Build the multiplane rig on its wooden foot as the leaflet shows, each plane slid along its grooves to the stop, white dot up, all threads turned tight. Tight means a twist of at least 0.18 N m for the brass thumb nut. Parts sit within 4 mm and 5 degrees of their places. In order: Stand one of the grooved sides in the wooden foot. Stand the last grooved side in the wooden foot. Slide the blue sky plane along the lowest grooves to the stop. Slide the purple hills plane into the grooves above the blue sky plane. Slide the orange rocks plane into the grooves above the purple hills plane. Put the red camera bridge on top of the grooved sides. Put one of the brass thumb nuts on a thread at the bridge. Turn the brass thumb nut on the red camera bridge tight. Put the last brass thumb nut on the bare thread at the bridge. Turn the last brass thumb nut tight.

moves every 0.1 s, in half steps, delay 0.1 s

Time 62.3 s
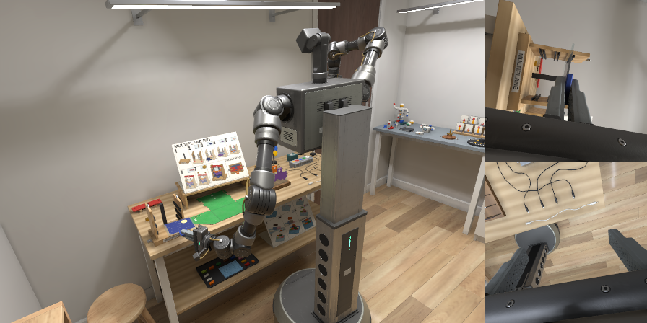C522 R639578696500600500588500547110e681498650 L414683501411497546504400501006e504626468

L462562521502494493500
L479532521
L491514511499498498500
L500504500
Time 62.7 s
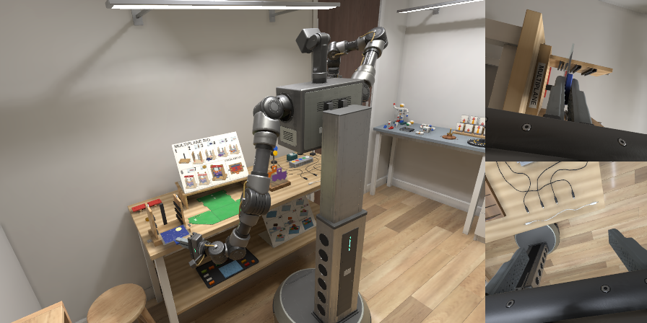C522 R639579696500600500588500547110e681498650 L407694504410500543500400500006e500638484

hold
hold
hold
L497500505
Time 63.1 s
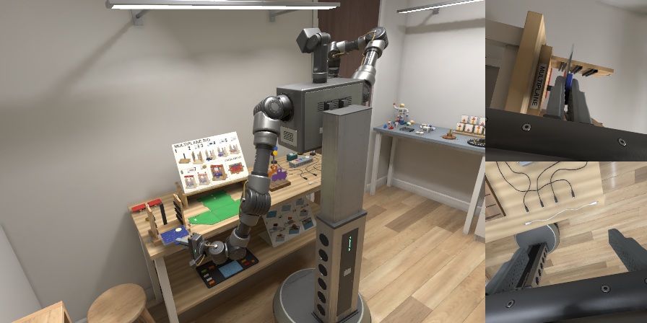C522 R639579696500600500588500547110e681498650 L407694504409500542500400500006e500638484

L494502508
L493502510
L495502510
L495500510
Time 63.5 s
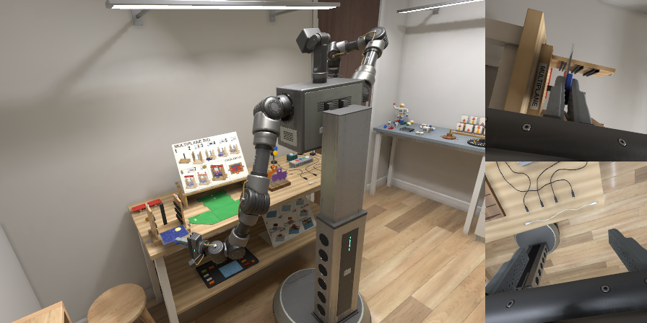C522 R639579696500600500588500547110e681498650 L406695506409500542500400500006e499638485

L493500510
L493500510
L493500510
L493500510
